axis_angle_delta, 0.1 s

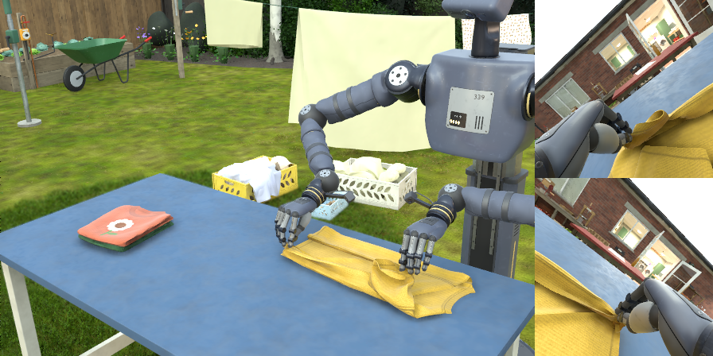R 548 -289 43, 51 0 -86, 86 1 51, 0, tips 13 42 124, 22 49 125, 3 52 127, -13 47 122, -27 49 109. L 523 57 78, 51 0 -86, -86 -1 -51, 0, tips 16 -43 124, 22 -54 126, 3 -48 126, -12 -47 122, -28 -49 110. Base. Camera 1638 676 785, -68 -64 -35, -68 74 -4

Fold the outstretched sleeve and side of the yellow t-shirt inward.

right position: -0.6 0.0 -0.1; rotation: 0.03 -1.00 0.00 3.4; gripper: 0.0; thumb: 0.9 4.5 -2.9; index: -0.4 -2.6 -1.5; middle: 0.2 -1.6 -0.9; ring: 0.0 0.1 0.0; little: 0.0 0.0 0.0
left position: -2.0 -0.1 -0.7; rotation: 0.04 -1.00 0.00 3.4; gripper: 0.0; thumb: 0.6 -4.5 -3.0; index: -0.3 2.8 -1.5; middle: 0.3 1.4 -0.8; little: 0.0 -0.1 0.0
base: 0.0 0.0 0.0
